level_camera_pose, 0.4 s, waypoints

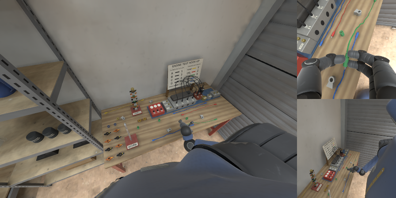R 350 897 433, 32 79 53, 61 26 -75, 4, tips 0 -14 157, 15 11 160, -15 13 160. Base. Camera 1011, 0 75 66, 100 0 0
R587724358532579553561526425004t500500500i500500500m500500500 B500500500

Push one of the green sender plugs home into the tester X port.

R581724358531577556564527428000t500512492i500489493m500488493
